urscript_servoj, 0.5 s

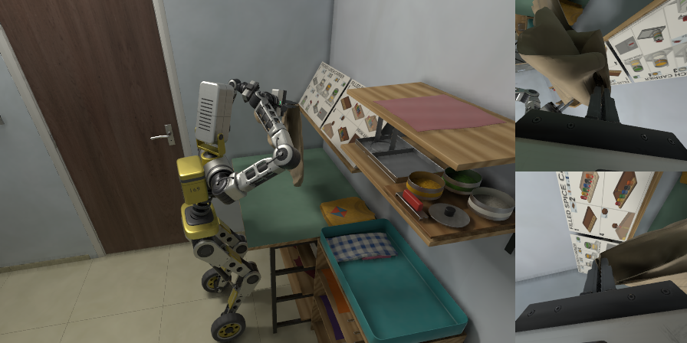R joints 124 24 -63 103 67 -90 -38, 439 -14 1360, 90 30 -32, -25 -26 -93, 4. L joints 68 70 -7 99 115 -79 -43, 418 314 1304, 65 -72 -24, 72 47 51, 4. Torso joints 366. Base. Camera -101 -1217 1826, 24 81 -53, 95 -31 -5
servoj([2.1690, 0.4163, -1.0918, 1.7953, 1.1610, -1.5671, -0.6655]) # right
rq_move(247) # right
servoj([1.1840, 1.2194, -0.1172, 1.7313, 2.0081, -1.3725, -0.7462]) # left
rq_move(246) # left
set_torso([0.366])
set_base([0.000, 0.000, 0.0000])

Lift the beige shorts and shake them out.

servoj([2.3642, 0.3562, -1.1316, 1.5917, 1.0960, -1.6442, -0.9311]) # right
rq_move(243) # right
servoj([0.7112, 1.2319, 0.1714, 1.9198, 2.0177, -1.2901, -1.0012]) # left
rq_move(255) # left
set_base([0.000, 0.000, 0.0001])
